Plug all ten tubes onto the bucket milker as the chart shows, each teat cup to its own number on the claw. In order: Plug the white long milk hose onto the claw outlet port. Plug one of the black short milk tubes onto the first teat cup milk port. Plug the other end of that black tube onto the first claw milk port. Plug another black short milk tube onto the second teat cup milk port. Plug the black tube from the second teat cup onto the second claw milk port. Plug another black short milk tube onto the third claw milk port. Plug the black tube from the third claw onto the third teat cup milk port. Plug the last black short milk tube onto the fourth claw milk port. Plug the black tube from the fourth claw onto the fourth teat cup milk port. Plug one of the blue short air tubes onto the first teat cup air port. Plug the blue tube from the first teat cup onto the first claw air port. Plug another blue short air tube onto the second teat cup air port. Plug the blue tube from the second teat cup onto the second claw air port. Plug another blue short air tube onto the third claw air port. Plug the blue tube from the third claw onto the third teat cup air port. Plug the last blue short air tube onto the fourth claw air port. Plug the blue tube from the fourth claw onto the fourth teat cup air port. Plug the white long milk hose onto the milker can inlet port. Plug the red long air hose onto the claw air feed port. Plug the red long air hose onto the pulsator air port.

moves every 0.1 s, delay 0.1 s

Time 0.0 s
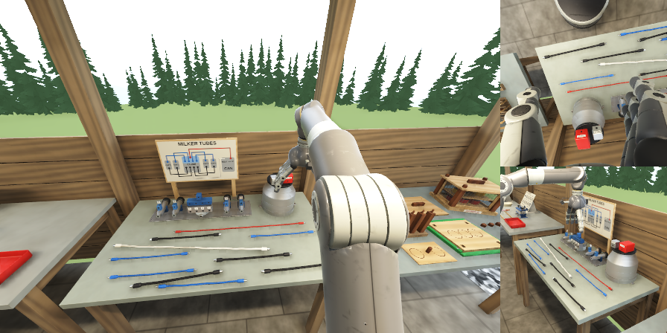C528 R549599392500600500401500515152t500408676i530590678m500590678r470590678e534544295 E508528

hold
E498510
E492536
E486567
E481590
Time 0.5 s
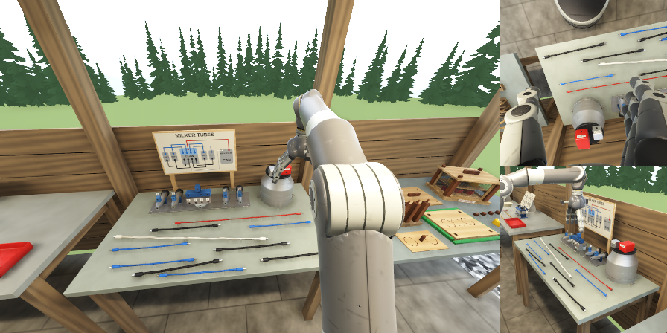C531 R547598393500600500401500514152t500408676i530590678m500590678r470590678e534543296 E508530

E480594
E483576
E490546
hold
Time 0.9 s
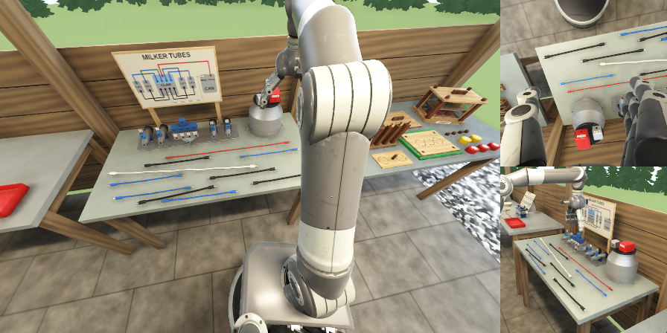C554 R532589400500600500400500505152t500408676i530590678m500590678r470590678e527534302 E503553

hold
hold
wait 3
Ri500502499r500502499
Ri500509496r500509496
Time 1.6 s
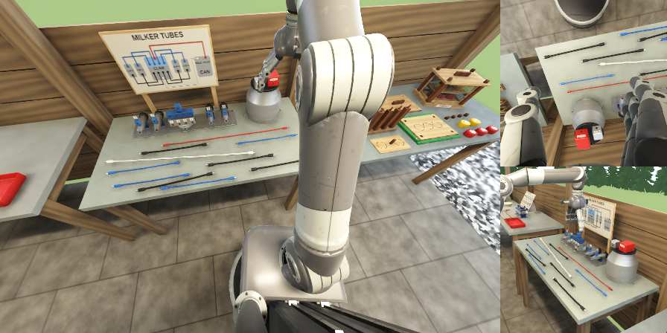C556 R531588401500600500400500504152t500408676i530590678m500590678r470590678e527533303 E502556

Ri500517491r500517491
Ri500522488r500522488
Ri500519488r500519488
Ri500516489r500516489
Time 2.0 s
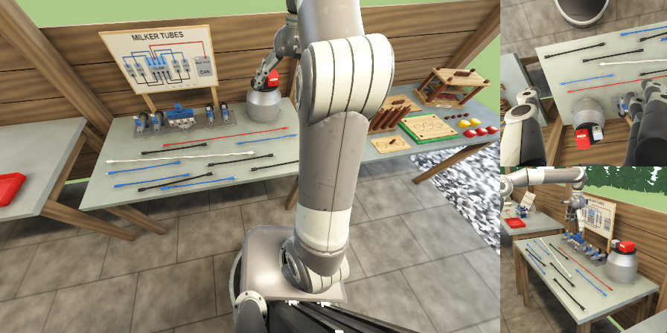C556 R531588401500600500400500504152t500407676i530610668m500590678r470610668e527533303 E502556

Ri500512491r500512491
hold
hold
R500498500t500507500m500494500
R500497500t500512500m500488500
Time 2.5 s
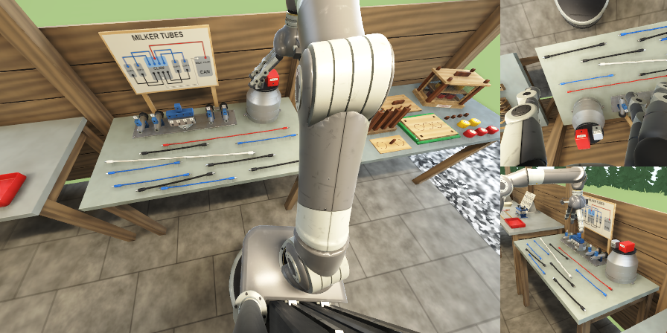C556 R531588401500600500400500504152t500407676i530623658m500590678r470623658e527533303 E502556

Rt500511500m500489500
Rt500509499m500490499
Rt500507499m500490499
Rt500507500m500489500
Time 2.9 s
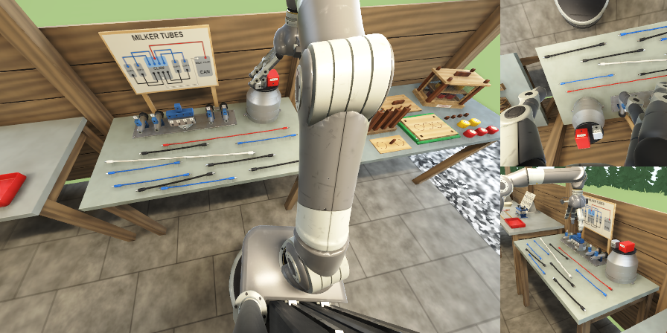C556 R531587401500600500400500504133t500420676i530623659m500576678r470623659e527533303 E502556

Rt500507500m500488500
Rt500507500m500489500
Rt500508500m500495500
Rt500508499m500497500
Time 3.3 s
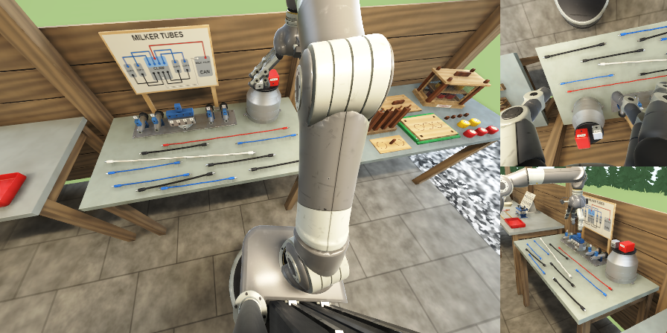C556 R531587401500600500400500504110t500429676i530623659m500562678r470623659e527533303 E502556

R500497500t500508499e500497500
R500490500t500501500i500501499m500491500r500501499e500490500
R500482500t500497500i500502498m500499500r500502498e500483500
R500476499t500501500i500502498m500499500r500502498e500480500
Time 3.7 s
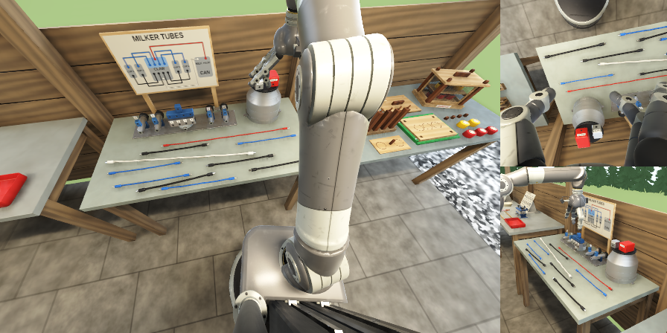C556 R530587401500600500400500504098t500436676i530623659m500557678r470623659e527533303 E502556

R500474499t500505500i500503497m500503500r500503497e500480501
R501477500t500505500m500502500e500480501
R501481501e500480501
R500482500e500480500
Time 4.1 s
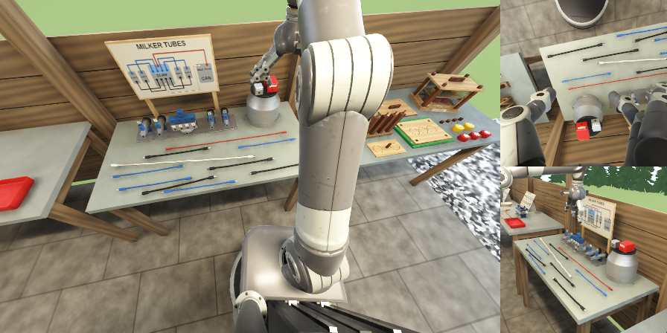C556 R530585401500600500400500504097t500437676i530622659m500557678r470622659e527532304 E502556

R500485500e500480499
R500492500e500486499
hold
hold
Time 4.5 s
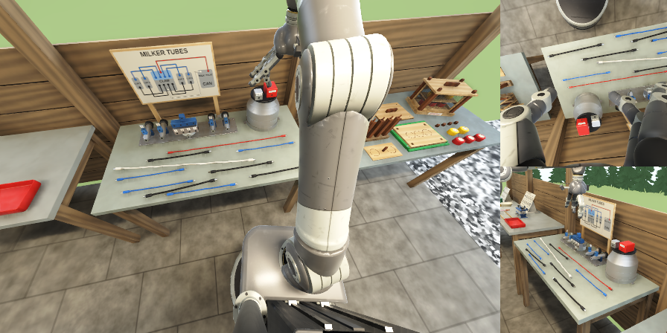C556 R531587401500600500400500504096t500439676i530622659m500558678r470622659e527533304 E502556

hold
hold
hold
B500500506
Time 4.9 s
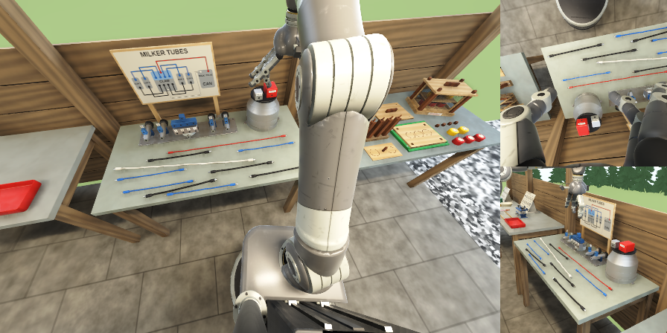C556 R531587401500600500400500504096t500439676i530622659m500558678r470622659e527533303 E502556

B500500518
B500500532
R498500499 B500500545
R498500500 B500500556
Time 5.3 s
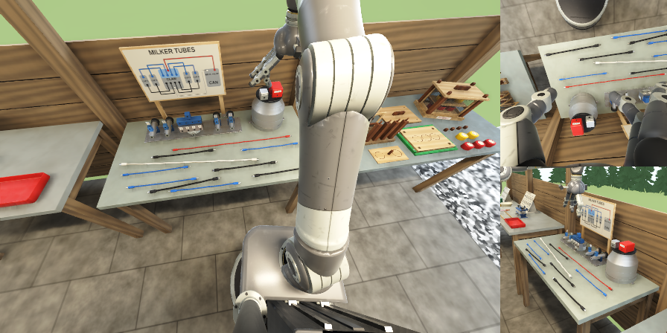C556 R531587401500600500400500504096t500439676i530622659m500558678r470622659e527533303 E502556

R498499500 B500500564
B500500570
R499500499 B500500573
B500500573
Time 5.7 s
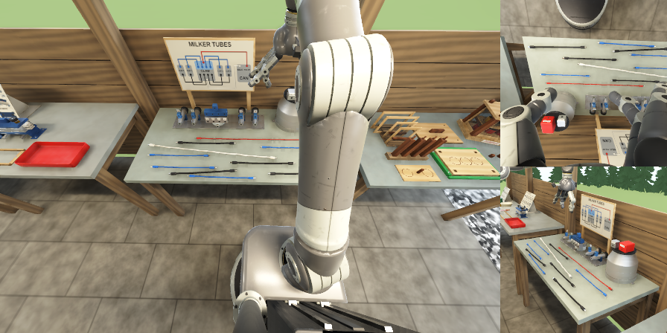C556 R530587401500600500400500504096t500439676i530622659m500558678r470622659e527533303 E502556

B500500570
B500500566
B500500558
B500500548
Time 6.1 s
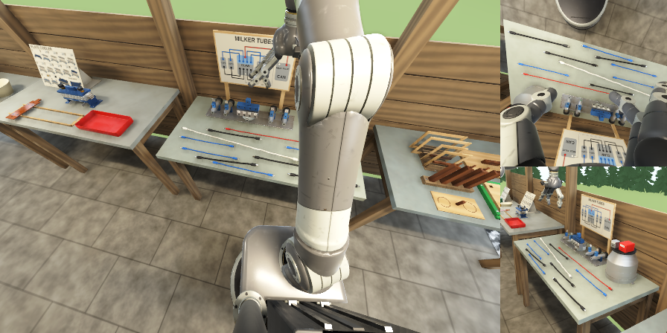C556 R530587401500600500400500504096t500439676i530622659m500558678r470622659e527533303 E502556

R502500500 B500500536
B500500523
hold
R502499500 B506500501
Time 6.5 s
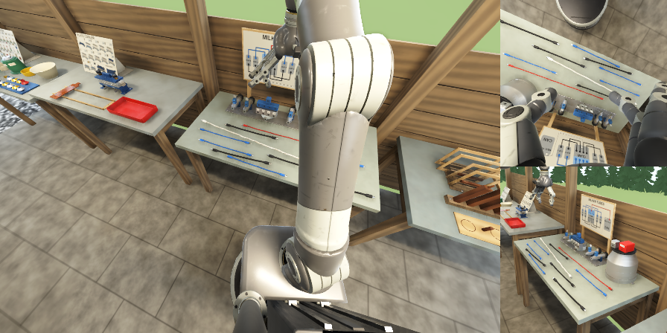C556 R530587401500600500400500504096t500439676i530622659m500558678r470622659e527533303 E502556

B517500499
R501501503 B530500499
B540500499
B549500500
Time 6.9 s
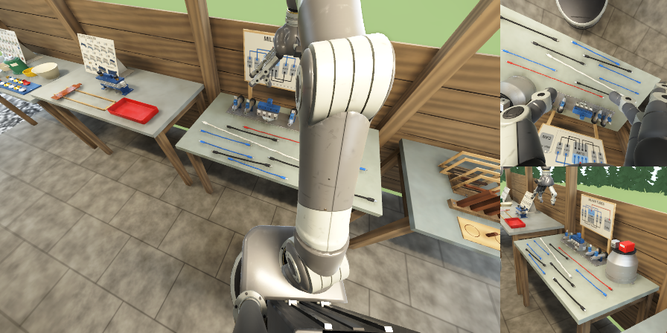C556 R531587401500600500400500504096t500439676i530622659m500558678r470622659e527533304 E502556

B556500500
B561500500
B564500500
B564500500
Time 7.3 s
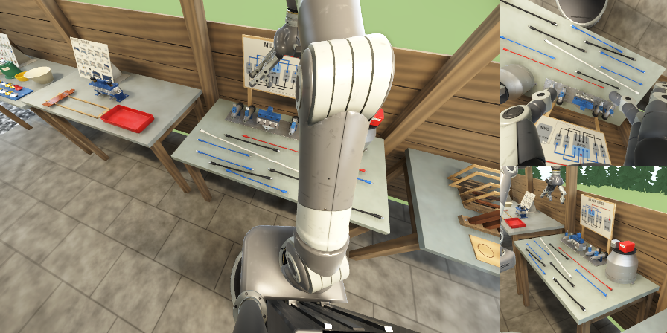C556 R531587401500600500400500504096t500439676i530622659m500558678r470622659e527533303 E502556

B561500499
B556500499
B549500500
B540500500
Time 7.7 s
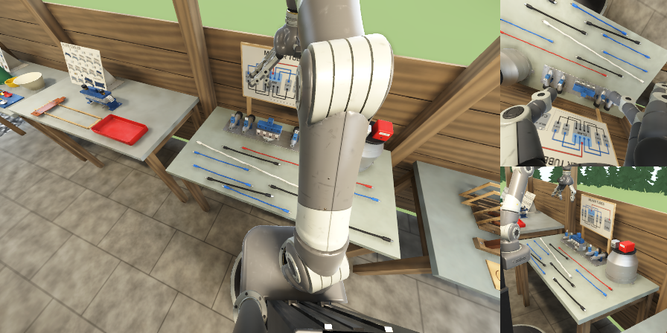C556 R531587401500600500400500504096t500439676i530622659m500558678r470622659e527533306 E502556

B529500500
B518500500
hold
hold
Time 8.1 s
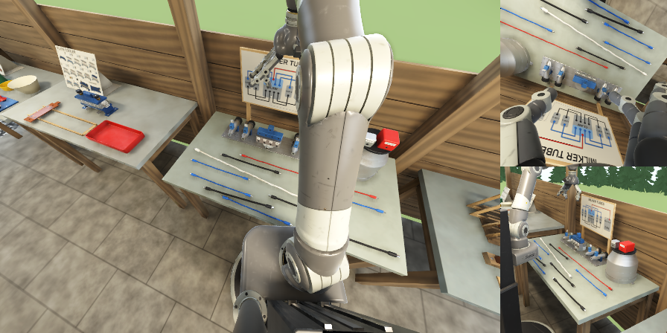C556 R531587401500600500400500504096t500439676i530622659m500558678r470622659e527533303 E502556

hold
hold
hold
hold
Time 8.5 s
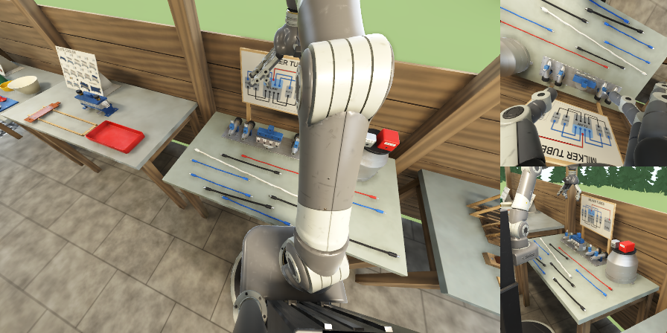C556 R531587401500600500400500504096t500439676i530622659m500558678r470622659e527533303 E502556

hold
Rt500504500i500502498m500496500r500502498
hold
Rm500496500
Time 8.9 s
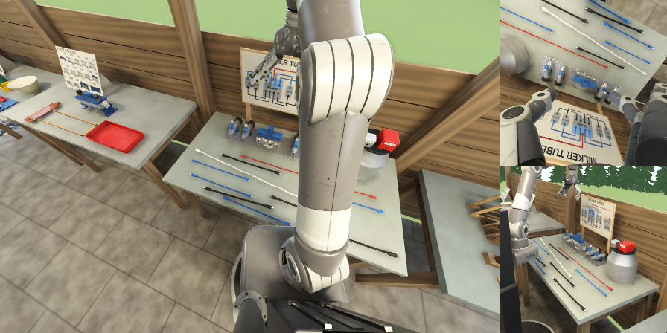C556 R531587401500600500400500504094t500440676i530622659m500557678r470622659e527533303 E502556

Rt500503500i500503497r500503497
Rt500499500
Rt500506500i500502498m500488499r500502498
Rt500502500i500504496m500499500r500504496
Rm500503500
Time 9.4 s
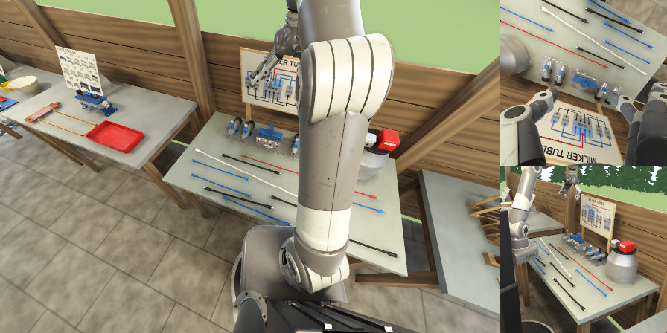C556 R531587401500600500400500504085t500443676i530620661m500551678r470620661e527533303 E502556

Ri500503497r500503497
Ri500503497r500503497
Ri500503497m500501500r500503497
Ri500503497r500503497
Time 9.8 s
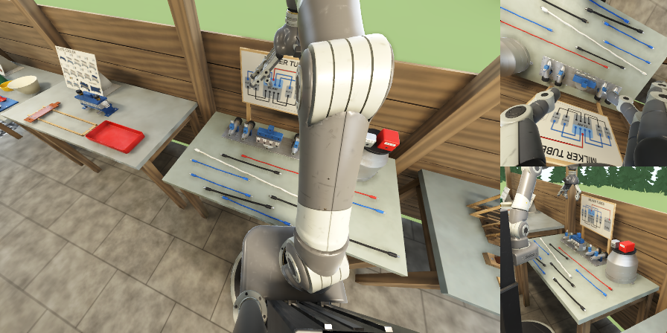C556 R531587401500600500400500504085t500445676i530618662m500553678r470618662e527533303 E502556

Ri500506495r500506495
hold
Ri500505496r500505496
R498501500500499500500t500506500i500503497m500494500r500503497
R490506502500497500500t500512492m500488492
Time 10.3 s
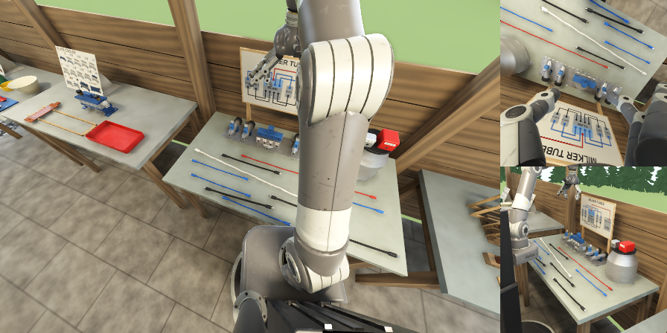C556 R531587401500600500400500504085t500445676i530623658m500553678r470623658e527533303 E502556

R479512504500494501500t500512491m500488491
R467519506501490501500t500511487m500487484
R457524507501487501500t500512487m500488488
R449527508501484502500m500489493
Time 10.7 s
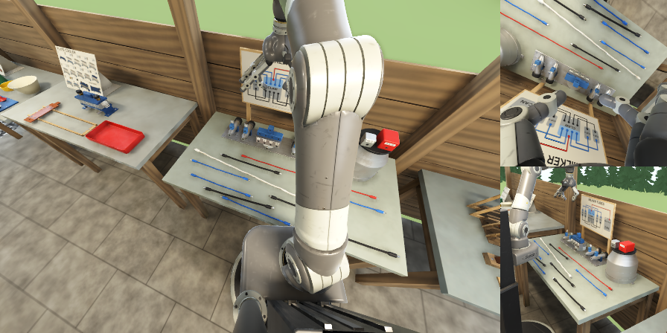C556 R519593403499600500400499492052t500460665i530625657m500535664r470625657e525534304 E502556

R446530510502483502500t500506495m500491498
R445531511502483502500t500503499m500495500
R445531510503483502500t500503501m500495500
R444531510503482502500t500505501m500497500
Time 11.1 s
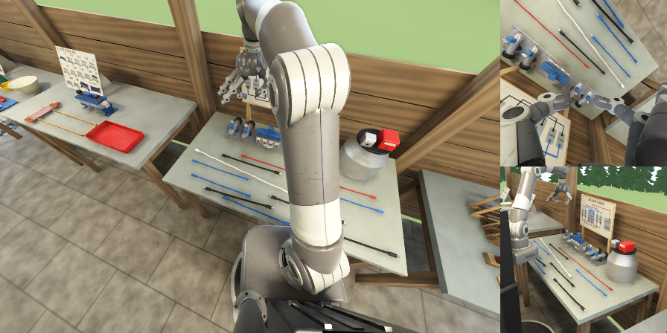C556 R496607408496600501406497467034t500468657i530625657m500526660r470625657e518538309 E502556

R444531510503482502500t500503500m500499499e478516514
R443531510503483502500t500507498i500496503m500493496r500496503
R444531510503483502500t500503500i500500501m500499500r500500501
R445531510503483502500t500503499i500499501m500494498r500499501
